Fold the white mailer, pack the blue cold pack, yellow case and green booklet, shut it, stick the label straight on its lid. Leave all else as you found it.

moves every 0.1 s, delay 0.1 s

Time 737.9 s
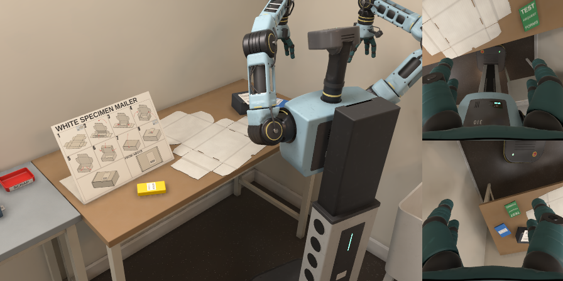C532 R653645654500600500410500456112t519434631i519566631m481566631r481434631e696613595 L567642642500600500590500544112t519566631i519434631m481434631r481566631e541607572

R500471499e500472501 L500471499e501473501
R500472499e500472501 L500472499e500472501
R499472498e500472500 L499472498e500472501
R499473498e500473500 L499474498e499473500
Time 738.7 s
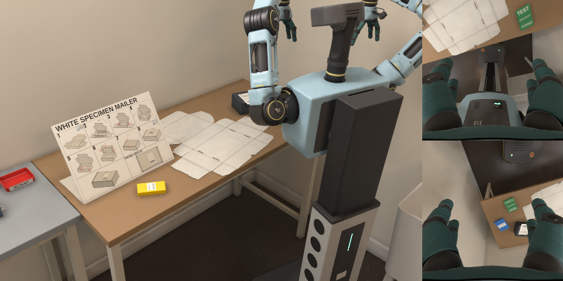C532 R653628654500600500410500456112t519434631i519566631m481566631r481434631e697595596 L567625642500600500590500544112t519566631i519434631m481434631r481566631e541589572

hold
L500498498
hold
R499498498
hold
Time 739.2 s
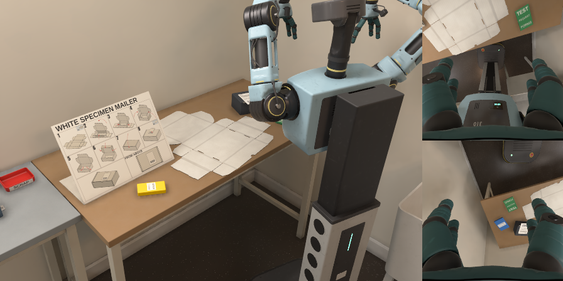C532 R653626654500600500410500456112t519434631i519566631m481566631r481434631e697593596 L567623642500600500590500544112t519566631i519434631m481434631r481566631e540586572

hold
B502500503
B510499514
B523498532
B534497546
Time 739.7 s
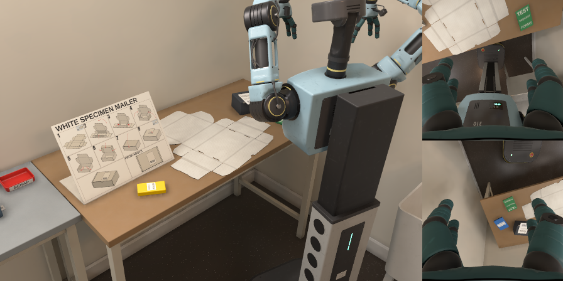C532 R651626655500600500411500455112t519434631i519566631m481566631r481434631e696593598 L566622641500600500589500545112t519566631i519434631m481434631r481566631e540586572

B537496550
B531497542
B518498526
B505498514
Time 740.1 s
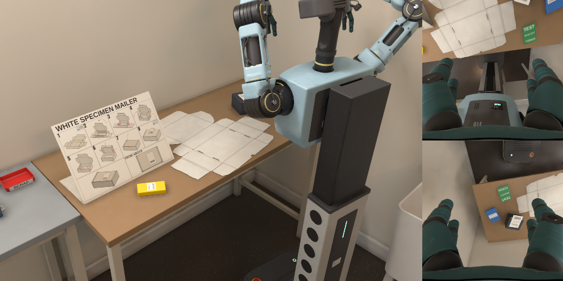C532 R630626675500600499418500443112t519434631i519566631m481566631r481434631e683593622 L547624651500600499582500557112t519566631i519434631m481434631r481566631e532586576

B496493519
B493486536
B492479553
B492475563
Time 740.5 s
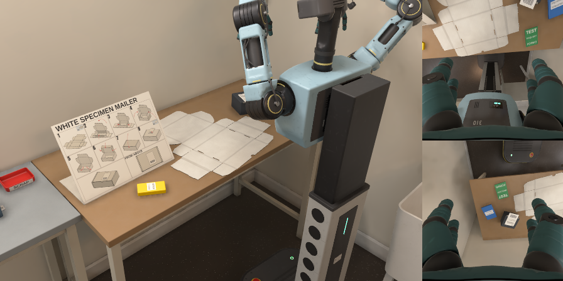C532 R626625675500600500422500438112t519434631i519566631m481566631r481434631e682594629 L545622644500600501578500562112t519566631i519434631m481434631r481566631e533586572

B493474565
B494476559
B495482546
B496489529
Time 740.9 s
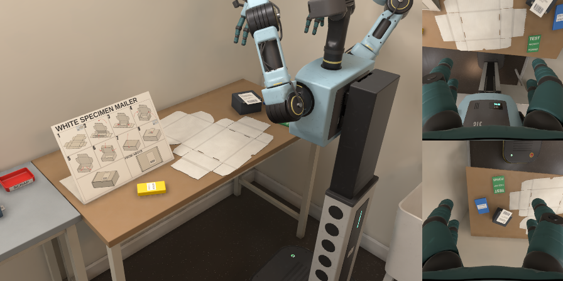C532 R614626685500600499434499425112t519434631i519566631m481566631r481434631e677593647 L540623641500600499566500575112t519566631i519434631m481434631r481566631e542586565

hold
hold
hold
hold
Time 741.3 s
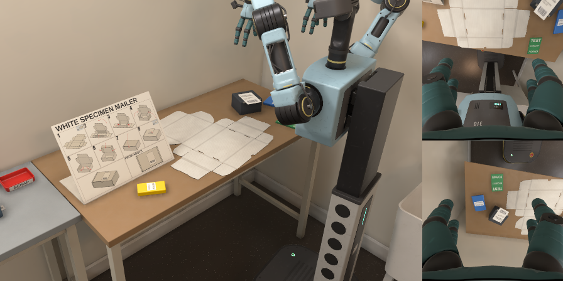C532 R611626684500600500438500422112t519434631i519566631m481566631r481434631e676593651 L539623637500600500562500578112t519566631i519434631m481434631r481566631e545586562

hold
hold
hold
hold
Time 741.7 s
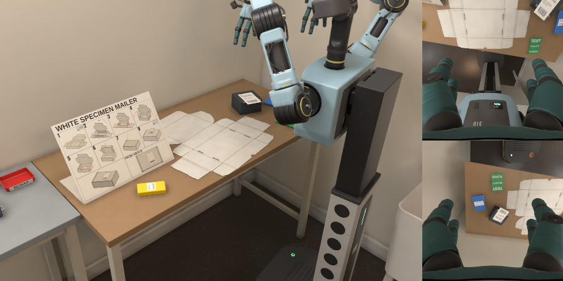C532 R611626685500600500438500422112t519434631i519566631m481566631r481434631e676593651 L539623637500600500562500578112t519566631i519434631m481434631r481566631e545586563

hold
hold
hold
hold
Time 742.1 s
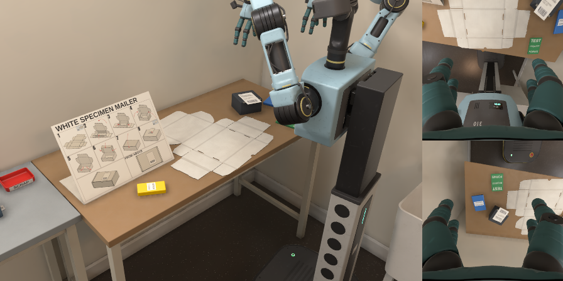C532 R611626685500600500438500422112t519434631i519566631m481566631r481434631e676593651 L539623637500600500562500578112t519566631i519434631m481434631r481566631e545586563

hold
hold
R497501497498499502500
R492504495493497507500
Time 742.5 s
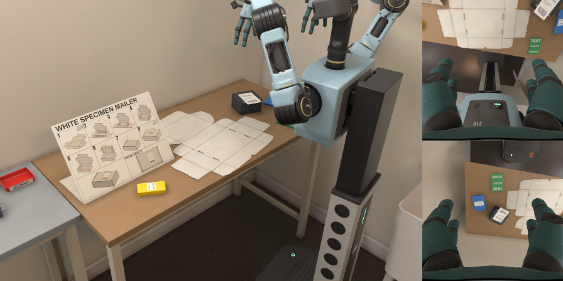C532 R611626685500600500438500422112t519434631i519566631m481566631r481434631e676593651 L539623637500600500562500578112t519566631i519434631m481434631r481566631e545586563

R484508492487495514500e505510512
R476510488480494522500e508516516
R467509485473493530500e510522521
R459503482467493537500e511530528
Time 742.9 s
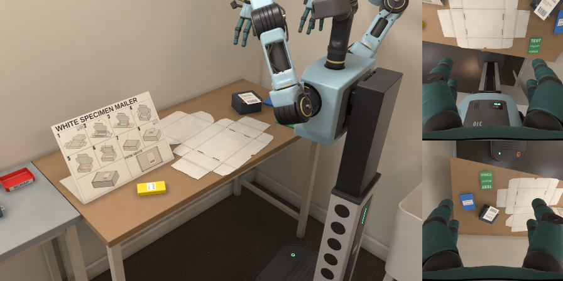C532 R607628683488598487442483420112t519434631i519566631m481566631r481434631e677596654 L539623637500600500562500578112t519566631i519434631m481434631r481566631e545586563

R452492482460494545500e511538533
R448479487454498551500e510546537
R447466498448504555500e507554539
R450456517442511556500e503562540
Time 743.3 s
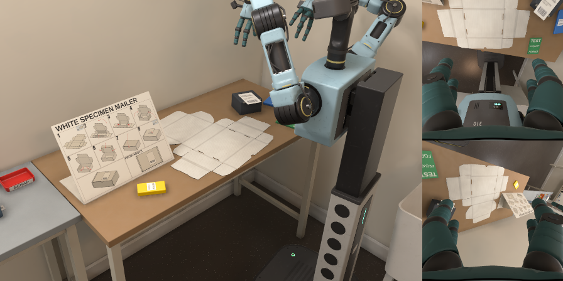C532 R591627677450570449469430435112t519434631i519566631m481566631r481434631e681607664 L539623637500600500562500578112t519566631i519434631m481434631r481566631e545586563

R453455540435518553500e496569540
R456466566428524546500e489574538
R455491588422528535500e481579535
R449528600416528521500e473582529
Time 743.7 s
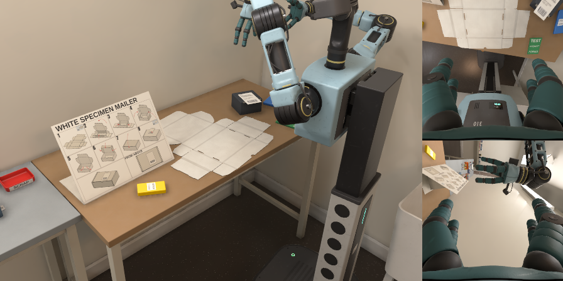C532 R574611687421486440519402499112t519434631i519566631m481566631r481434631e681628677 L539623637500600500562500578112t519566631i519434631m481434631r481566631e545586563

R436572593413524506500e464582523
R420615567411515490500e456579516
R405647522414502477500e449574509
R402644482425491469500
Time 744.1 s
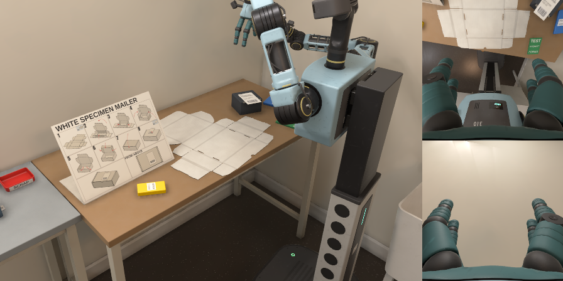C532 R556626720418442503543443570112t519434631i519566631m481566631r481434631e670654686 L539623637500600500562500578112t519566631i519434631m481434631r481566631e545586562

R414610461444484467500e451551498
R433571455460479468500e457538496
R452546456467475470500
R469546460460473470500
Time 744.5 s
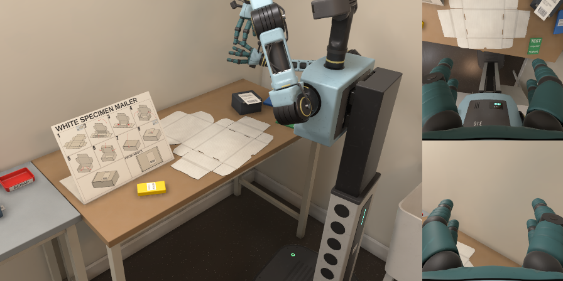C532 R526666714404483520521495598112t519434631i519566631m481566631r481434631e654673686 L538623637500600500562500578112t519566631i519434631m481434631r481566631e545586562

R484551464449473468500e473503502
R496549465443475468500e477495505
R505537465445478470500e479490507
R511522466451481473500e483490506
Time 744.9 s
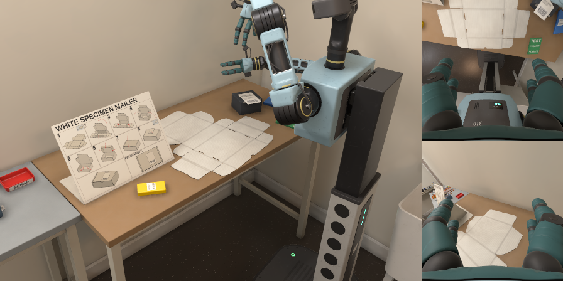C532 R518684701402519489498543590112t519434631i519566631m481566631r481434631e645677686 L539623637500600500562500578112t519566631i519434631m481434631r481566631e545586563

R514510469458483477500e485491505
R514502474466486482500e487492504
R512498481474489486500
R509496487482492490500
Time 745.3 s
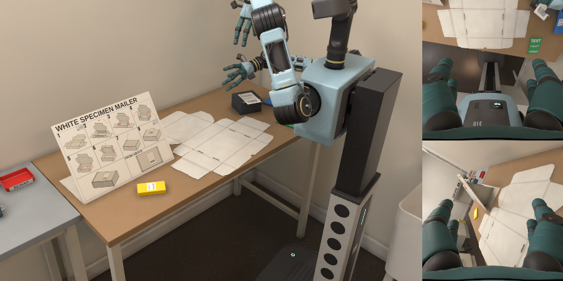C532 R522690691415529457500583556112t519434631i519566631m481566631r481434631e640674688 L539623637500600500562500578112t519566631i519434631m481434631r481566631e545586562

R506497492490495494500
hold
hold
hold
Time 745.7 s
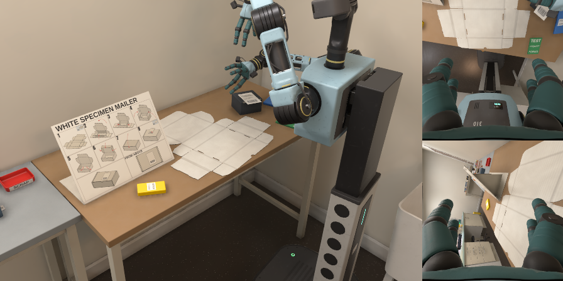C532 R524689687421529446504591542112t519434631i519566631m481566631r481434631e639673688 L539623637500600500562500578112t519566631i519434631m481434631r481566631e545586562

R500499498500500500500
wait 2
L501501499501500499500
L503505503503502496500
L507511510506504491500
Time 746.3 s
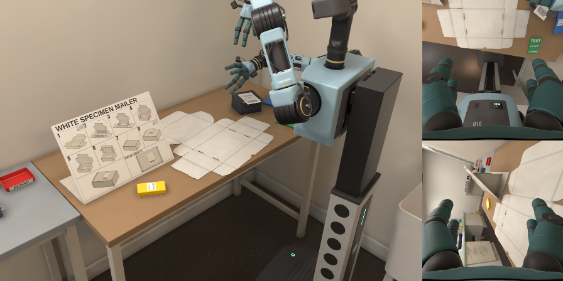C532 R524689687421528446504591542112t519434631i519566631m481566631r481434631e639673688 L539623637501600500562499578112t519566631i519434631m481434631r481566631e545586562

L512517518511506485500e483508501
L517522526516507478500e477511500
L523524533521507471500e471514498
L528521539525505466500e464518497
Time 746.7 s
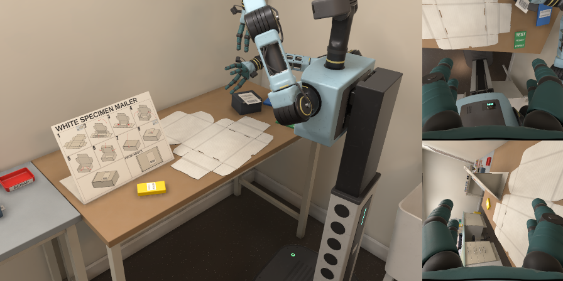C532 R524689687421529446504591542112t519434631i519566631m481566631r481434631e639673688 L544629644519598511566479572112t519566631i519434631m481434631r481566631e540588562

L529515543530500461500e458522495
L525508546533493458500e454528492
L514501546534484455500e451533489
L497498545531474455500e450539486
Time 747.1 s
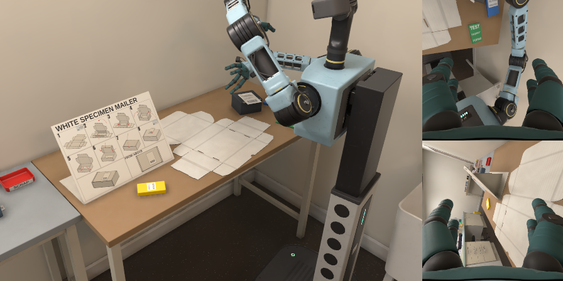C532 R524689687421529446504591542112t519434631i519566631m481566631r481434631e639673688 L554634660556572540546433558112t519566631i519434631m481434631r481566631e528594561

L476501540526464456500e450545483
L454514533518455459500e453550479
L436533521508448462500e456554475
L425559505496445467500
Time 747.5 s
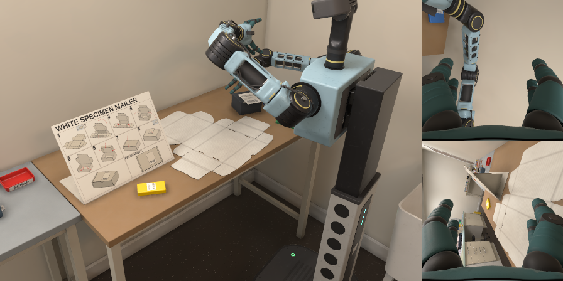C532 R524689687421529446504591542112t519434631i519566631m481566631r481434631e639673688 L546634675557526578486410541112t519566631i519434631m481434631r481566631e512607556

L423585484483445472500e467556470
L428606462471448478500e473555467
L439617441461453482500e480551466
L452620423453461486500e486546467
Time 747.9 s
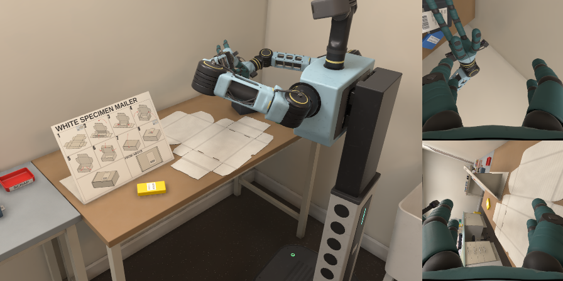C532 R524689687421529446504591542112t519434631i519566631m481566631r481434631e639673688 L520660671511531594437429531112t519566631i519434631m481434631r481566631e500625547

L467615410449470488500e491541467
L482602402447479488500e495535470
L496586399448488488500e498531473
L508568402452495487500e500526476
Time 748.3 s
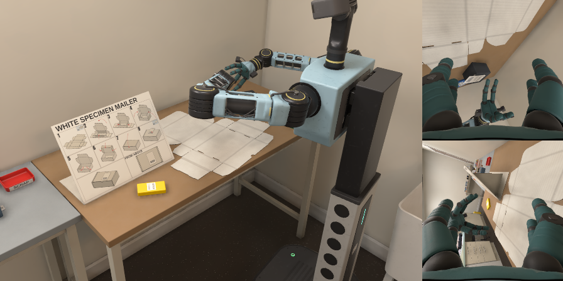C532 R524689687421529446504591542112t519434631i519566631m481566631r481434631e639673688 L508698642490576564417459537112t519566631i519434631m481434631r481566631e496640535

L515550411458500486500e501520479
L518535424465502487500e502517485
L517522440473503489500e502513490
L514513458481503492500
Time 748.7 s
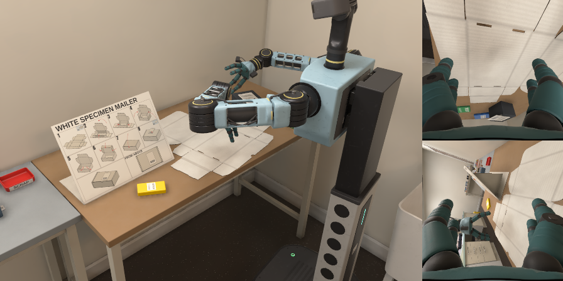C532 R524689687421529446504591542112t519434631i519566631m481566631r481434631e639673688 L512715613502597524413491548112t519566631i519434631m481434631r481566631e497648527

L509507476489502495500
hold
hold
hold
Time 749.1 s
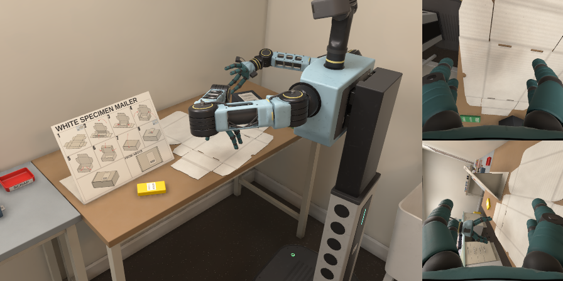C532 R524689687421529446504591542112t519434631i519566631m481566631r481434631e639673688 L515718605508599511413502550112t519566631i519434631m481434631r481566631e497650524

hold
hold
hold
L501499498
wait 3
R501503499t500507500i500493500m500493500r500507500 L506504506506499497500
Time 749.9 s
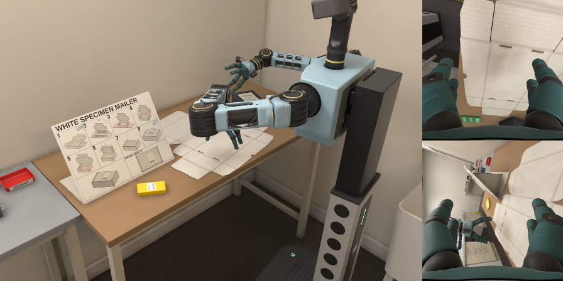C532 R524689687421529446504591542112t519434631i519566631m481566631r481434631e639673688 L515718605508599511413502550112t519566631i519434631m481434631r481566631e497650524

R500507500t500512500i500488500m500488500r500512500 L513509514512498494500
R500510500t500512500i500488500m500488500 L518513521517497492500
R500512501t500511500i500489500m500489500r500511500 L520515524520496491500
R500514501t500511500i500489500m500489500r500511500 L521515524521496491500
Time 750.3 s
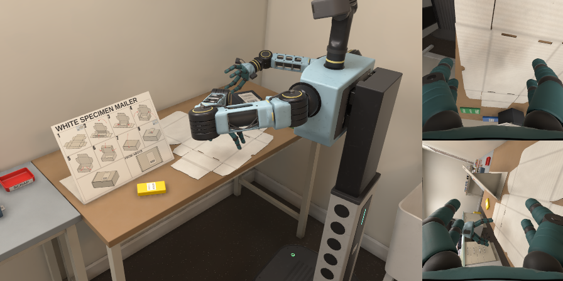C532 R524691687421528446504591542093t519446631i519555631m481555631r481445631e638673688 L519721610514596523412501548112t519566631i519434631m481434631r481566631e497652523

R500516502t500511500i500489500m500489500r500511500 L522515524521496491500
R500518501t500511500i500489500m500489500r500511500 L522515524521496491500
R500519501t500511500i500489500m500489500r500511500 L522516524521496491500
R500519501t500511500i500489500m500489500r500511500 L521516524521496491500
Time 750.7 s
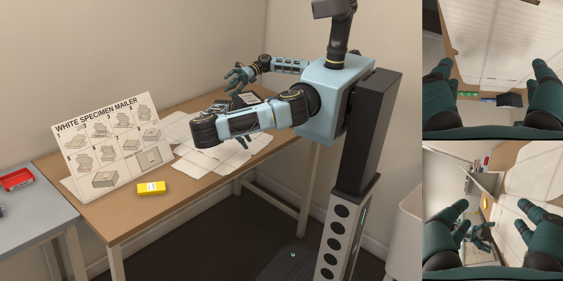C532 R523697688421528446504591542068t519459631i519543632m481543632r481457631e637676687 L526726618522586545410500544112t519566631i519434631m481434631r481566631e499658521

R500518502500500500500t500506500i500489500m500489500r500511500 L521516523520496491500
R500517501t500505500i500496500m500496500r500505500 L517516518516497492500
R500516501t500503500i500495500m500495500r500505500 L513517513512498494500
R500514501t500504499i500495499m500495499r500505499 L508518507
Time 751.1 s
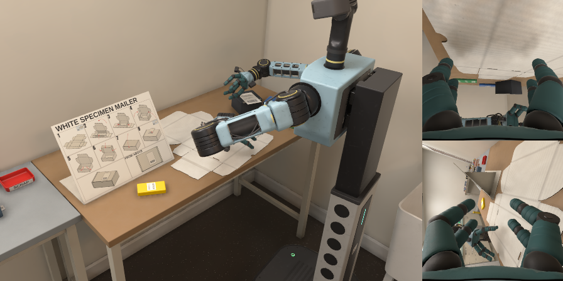C532 R523703689421528445504591541049t519468631i519533632m481533632r481467632e635678685 L532731626528573562409500541112t519566631i519434631m481434631r481566631e501665521

R499512501t500509498i500487497m500487497r500513497 L504518503504499499500
R500510501t500504499i500495499m500495499r500505499 L502515500
R500508500t500499500i500501500m500501500r500499500 L501511499
Ri500505501m500505501r500495501
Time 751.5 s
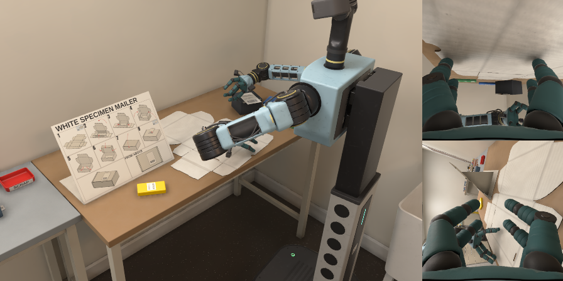C532 R523707689421528445504591542035t519474630i519525630m481525630r481475630e634680684 L534737628529570566408500540112t519566631i519434631m481434631r481566631e502670522

R501502499
hold
hold
hold
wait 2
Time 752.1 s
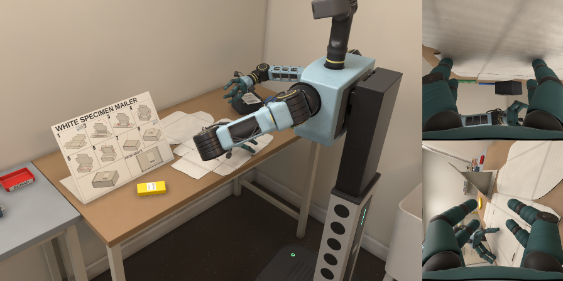C532 R523708689421528446504591542043t519471631i519530631m481530631r481470631e633680684 L534737628529569566408500540112t518566631i519434631m481434631r481566631e502670522

hold
R501498499
hold
Lt501500500
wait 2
L507501494
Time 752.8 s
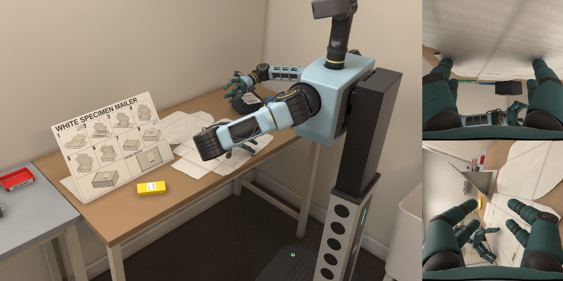C532 R523708689421528446504591542043t519471631i519530631m481530631r481470631e634680684 L534737628529569566408500540112t518566631i519434631m481434631r481566631e502670522

L514501488
L520502482
R501499498 L524502478
L525502476
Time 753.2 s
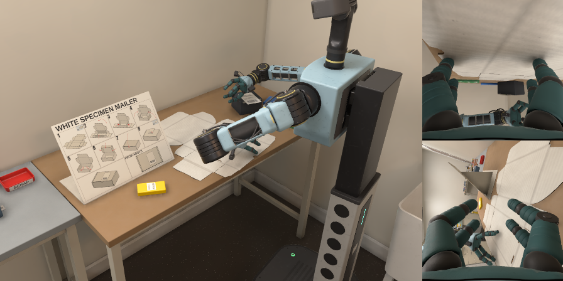C532 R523708690421528445504591542043t519471631i519530631m481530631r481470631e634680684 L538737624529569566408500540112t519567631i519435632m481434631r481566631e503671520

L525501476t500498501
L521501476
L516500478t501497501
L511500484500500499500t501497501
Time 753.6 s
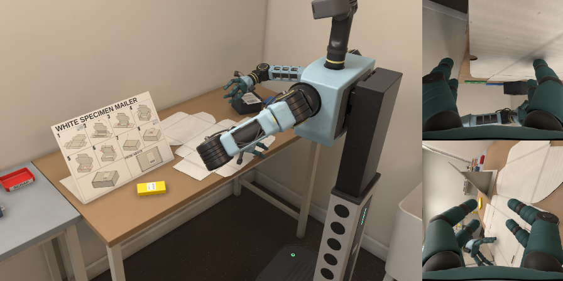C532 R523708689421528445504591542043t519471631i519530631m481530631r481470631e634680684 L545737617528569566408499540112t518567631i519434631m481434631r481566631e505672513

Lt501497501
Lt501497501
hold
L501501499
hold
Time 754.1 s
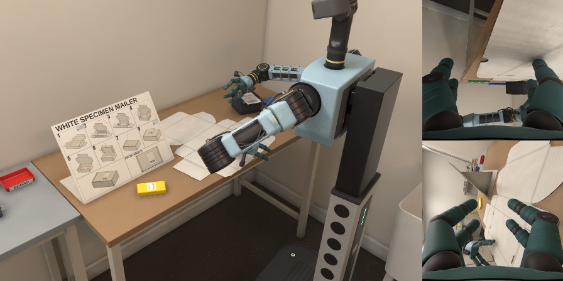C532 R523708689421528446504591542043t519471631i519530631m481530631r481470631e634680684 L547737614528569566408499540112t518566631i519434631m481434631r481566631e506672510

L505501495
L512501489
L520501482
L526501477
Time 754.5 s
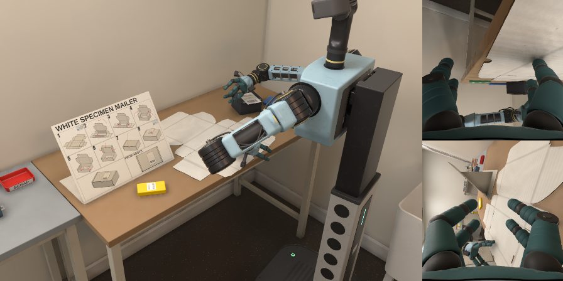C532 R523708689421528445504591542043t519471631i519530631m481530631r481470631e634680684 L548737612528569566408499540112t518567631i519434631m481434631r481566631e507672509

L526501474
L522501473t501496502
L516500478
L510500486
